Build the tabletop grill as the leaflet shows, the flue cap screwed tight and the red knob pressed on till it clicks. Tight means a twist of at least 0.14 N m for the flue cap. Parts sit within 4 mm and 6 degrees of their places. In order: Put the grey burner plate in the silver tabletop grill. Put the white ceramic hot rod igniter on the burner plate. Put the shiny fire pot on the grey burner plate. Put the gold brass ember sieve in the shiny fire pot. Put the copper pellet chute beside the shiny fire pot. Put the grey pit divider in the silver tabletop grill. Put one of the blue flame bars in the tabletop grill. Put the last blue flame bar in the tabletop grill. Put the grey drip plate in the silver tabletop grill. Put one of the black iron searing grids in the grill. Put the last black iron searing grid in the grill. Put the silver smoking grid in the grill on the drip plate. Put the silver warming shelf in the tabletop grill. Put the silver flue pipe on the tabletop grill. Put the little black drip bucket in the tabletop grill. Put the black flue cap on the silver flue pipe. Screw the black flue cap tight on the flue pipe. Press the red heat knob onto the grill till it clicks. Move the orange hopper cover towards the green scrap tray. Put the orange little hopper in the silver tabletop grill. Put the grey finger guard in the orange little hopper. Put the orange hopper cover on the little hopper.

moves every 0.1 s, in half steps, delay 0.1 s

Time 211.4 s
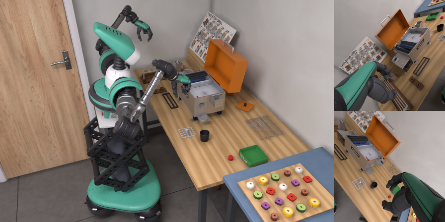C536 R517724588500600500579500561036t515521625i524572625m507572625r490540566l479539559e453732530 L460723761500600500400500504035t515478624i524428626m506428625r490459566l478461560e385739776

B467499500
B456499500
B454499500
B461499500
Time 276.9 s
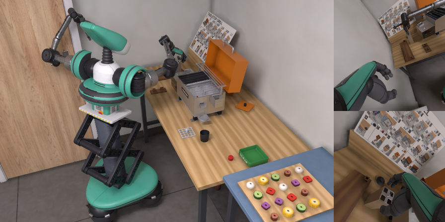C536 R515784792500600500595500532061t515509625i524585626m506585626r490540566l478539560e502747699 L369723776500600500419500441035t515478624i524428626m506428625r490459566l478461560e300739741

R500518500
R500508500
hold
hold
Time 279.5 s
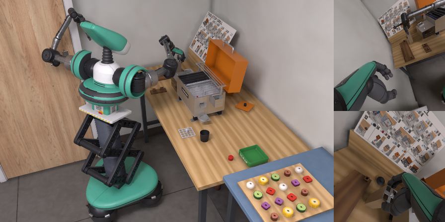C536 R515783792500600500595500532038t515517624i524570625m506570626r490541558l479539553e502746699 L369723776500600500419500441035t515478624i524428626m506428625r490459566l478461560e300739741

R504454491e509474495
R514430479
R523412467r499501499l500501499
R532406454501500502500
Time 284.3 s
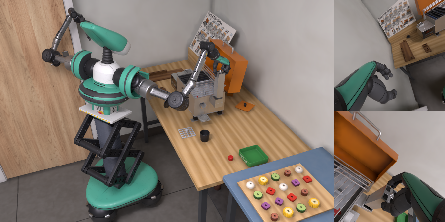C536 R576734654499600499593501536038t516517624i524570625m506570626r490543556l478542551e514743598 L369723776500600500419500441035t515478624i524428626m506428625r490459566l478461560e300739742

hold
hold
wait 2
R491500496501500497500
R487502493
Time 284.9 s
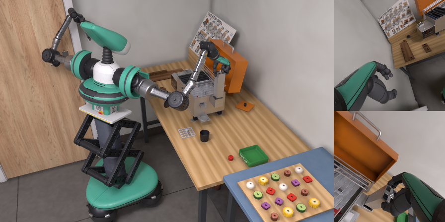C536 R576734654499600499593501536038t516517624i524570625m506570626r490543556l478542551e514743598 L369723776500600500419500441035t515478624i524428626m506428625r490459566l478461560e300739742

R490504494
R496508497t502540486
R497512499
R498514501
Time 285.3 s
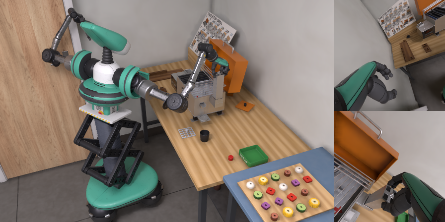C536 R574735653500600499593500536038t515517624i524570625m506570626r490543556l478542551e512745597 L369723776500600500419500441035t515478624i524428626m506428625r490459566l478461560e300739742

hold
hold
hold
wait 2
R499516498500502500500
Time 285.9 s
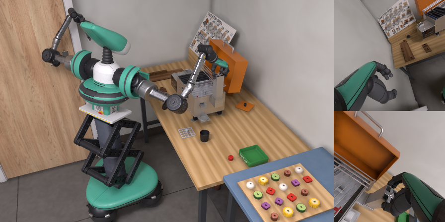C536 R574737653500600499593500536038t515517624i524570625m506570626r490543556l478542551e511746596 L369723776500600500419500441035t515478624i524428626m506428625r490459566l478461560e300739742

R497532499498504501500
R497530499
R498518501
hold
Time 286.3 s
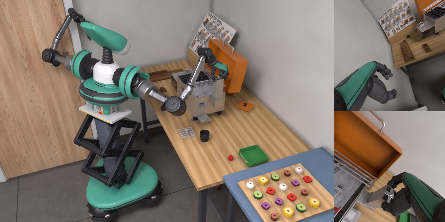C536 R574742653500600499594500534038t515517624i524570625m506570626r490543556l478542551e509748594 L369723776500600500419500441035t515478624i524428626m506428625r490459566l478461560e300739742

hold
R501506497
hold
Rt502531492i498484496m500484494
Rt500511499i499495499m500494499
Rt500499500i500501500m500501500
Rt500499500i500501500
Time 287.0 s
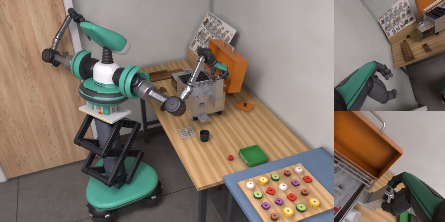C536 R574742653500600499594500534039t515516625i523570626m506570626r490543556l478542551e509748594 L369723776500600500419500441035t515478624i524428626m506428625r490459566l478461560e300739742

R499506498501500502500t500499500i500502500m500502500
Rt500498500i500502500m500502500
Rt500496500i500505500m500506500r500499501l500499501
Rt500495500i500509500m500510500r500499502l500500503
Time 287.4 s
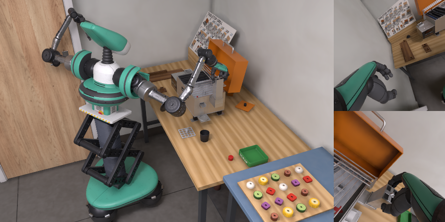C536 R574743653500600499594501534044t515514625i523573626m506574626r490543556l478542551e509749594 L369723776500600500419500441035t515478624i524428626m506428625r490459566l478461560e300739742

Rt500497500i500507500m500507500r500498506l500499504
Rt501500500r500499504l501498506
R500498500t500501500
R500490500m500500499r500498503l501500502
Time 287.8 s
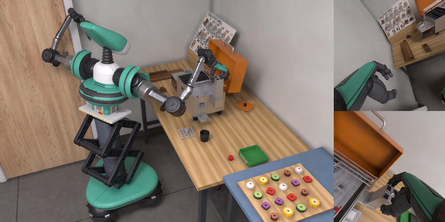C536 R574743653500600499594501534055t515511625i523581626m506581626r490541561l478540556e509749594 L369723776500600500419500441035t515478624i524428626m506428625r490459566l478461560e300739742

R500478500t500501500r500498503l500500502
R500460500r500499503
R500450500
R500466500r500501501l501500501
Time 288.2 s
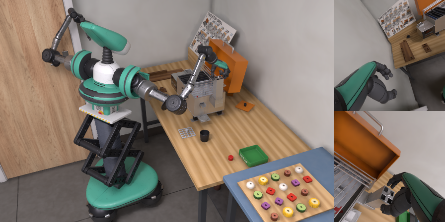C536 R574737653500600499594501534054t515512625i523581626m506581625r490539564l478540559e511747595 L369723776500600500419500441035t515478624i524428626m506428625r490459566l478461560e300739742

R500486500r500501501
Rr500501501l501499501
Rr500501501
Rr500500501
hold
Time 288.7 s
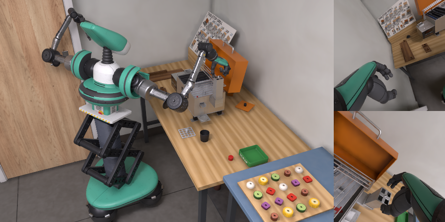C536 R574734653500600499594501534054t515512625i523581626m506581625r490540566l479539560e512744597 L369723776500600500419500441035t515478624i524428626m506428625r490459566l478461560e300739742

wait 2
Re496494493
Re494488489
Re492484489
R499498498e493488488 Le502502499
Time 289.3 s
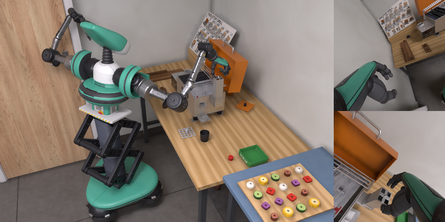C536 R574734653499600499594501534054t515512625i523581626m506581625r490540566l479539560e511743596 L369722776500600500419500441035t515478624i524428626m506428625r490459566l478461560e300739742

Re492484489 Le504502503
hold
R501496502499500498500
R500498500
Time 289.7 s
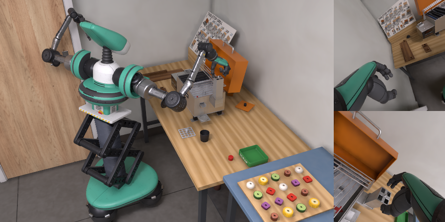C536 R574734653499600499594501534054t515512625i523581626m506581625r490540566l479539560e510740594 L369722776500600500419500441035t515478624i524428626m506428625r490459566l478461560e300739742

hold
hold
R500498500
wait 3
R499490494500502500500t500495500i500505500m500505500
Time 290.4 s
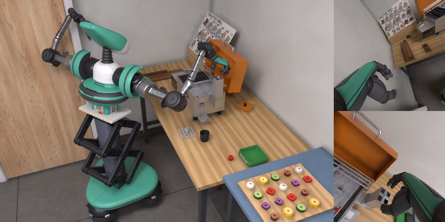C536 R574734653500600499594500534054t515512625i523581626m506581625r490540566l479539560e510740594 L369723776500600500419500441035t515478624i524428626m506428625r490459566l478461560e300739742

R500480487502504499500t500492500i500509500m500509500
R499478473506516499500
R499484460509528500500m500504500
R500488453512534501500
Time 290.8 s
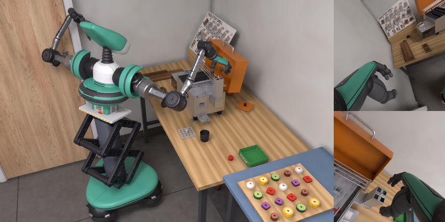C536 R574730648501600503597499524070t515505625i523590626m506590625r490540566l479539560e509740593 L369723776500600500419500441035t515478624i524428626m506428625r490459566l478461560e300739742

R499492451512534501500
R500496448511534499500
R500498448511536499500
R500500448513536500500
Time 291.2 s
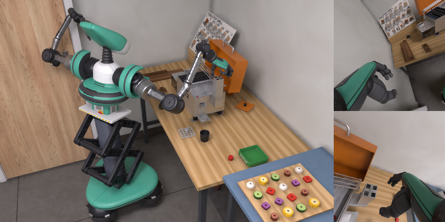C536 R574729638503599511600497498071t515504625i523590626m506590625r490540566l479539560e506743590 L369723776500600500419500441035t515478624i524428626m506428625r490459566l478461560e300739742

R498502449513534500500
R498504449511534499500e484514486
R498506449511534499500e485516492
R499510451512536501500e481512485
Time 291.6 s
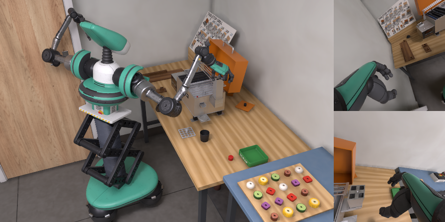C536 R574730627507598519596498473071t515504625i523590626m506590625r490540566l479539560e502746587 L369723776500600500419500441035t515478624i524428626m506428625r490459566l478461560e301740742

R498512458511534499500e474502477
R498520467506522499500
R499522480
R500514491
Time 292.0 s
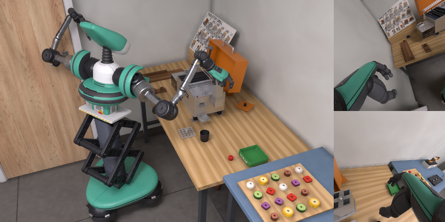C536 R574733621511597523591499458071t515504625i523590626m506590625r490540566l479539560e498747583 L369723776500600500419500441035t515478624i524428626m506428625r490459566l478461560e300739742

hold
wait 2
B499501500
B494505500
B484511501
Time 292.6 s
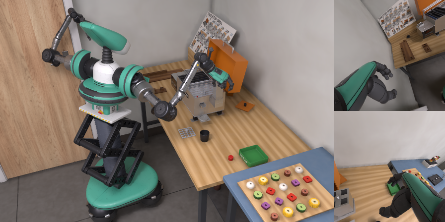C536 R574734620511597523591499458071t515504625i523590626m506590625r490540566l479539560e496748583 L369723776500600500419500441035t515478624i524428626m506428625r490459566l478461560e300739742

B473518501
B467522501
B466523501
B470520502
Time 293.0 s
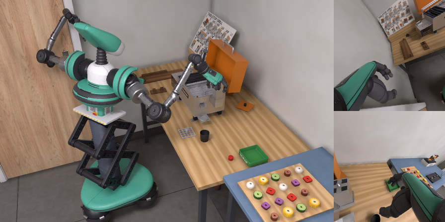C536 R563734616511597523591500459071t515504625i523590626m506590625r490540566l479539560e486747579 L358723772500600500419500441035t515478624i524428626m506428625r490459566l478461560e289739737

B479514501
hold
hold
hold
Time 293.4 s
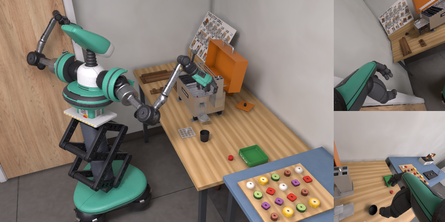C536 R552733612511597523591499459071t515504625i523590626m506590625r490540566l479539560e476748575 L346723767501600500419501441035t515478624i524428626m506428625r490459566l478461560e279739733

hold
hold
hold
hold
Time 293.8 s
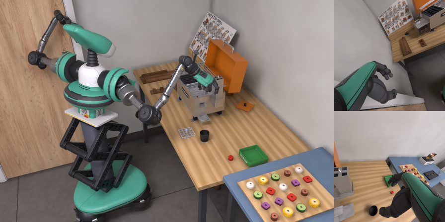C536 R553734613511597523591499459071t515504625i523590626m506590625r490540566l479539560e476747575 L347722768500600500419500441035t515478624i524428626m506428625r490459566l478461560e279739733

hold
R503522501
R498544501
R497572499
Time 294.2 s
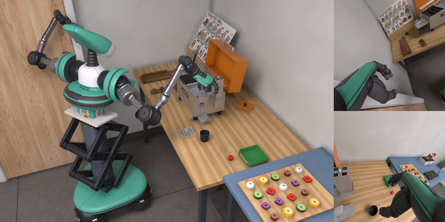C536 R554736613511597523591499459071t515504625i523590626m506590625r490540566l479539560e475748574 L348723768500600500419500441035t515478624i524428626m506428625r490459566l478461560e279739733

R497592499
R500604500e450534481
R499604503e451534485
R499604503e456530489
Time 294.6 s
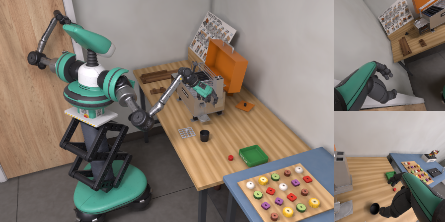C536 R553753613511597523591499459071t515504625i523590626m506590625r490540566l479539560e466754570 L347723768500600500419500441035t515478624i524428626m506428625r490459566l478461560e279739733

R498604501e457528491
R497604499500502500500e460522492
R498604501e462520493
R500604500e469518496
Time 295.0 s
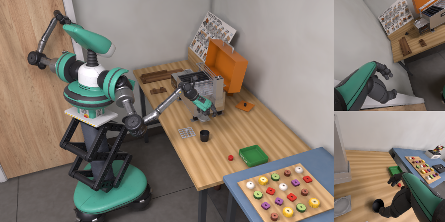C536 R553778613511597523591500458071t515504625i523590626m506590625r490540566l479539560e455760568 L347723768500600500419500441035t515478624i524428626m506428625r490459566l478461560e279739733

R500600500e475520500
R500582500e484510499
R498560501e489498497
R498530501e493492495
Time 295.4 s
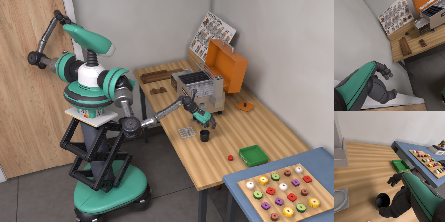C536 R553797613511597523591500459071t515504625i523590626m506590625r490540566l479539560e452762567 L347723768500600500419500441035t515478624i524428626m506428625r490459566l478461560e279739733

R499510498
hold
hold
hold
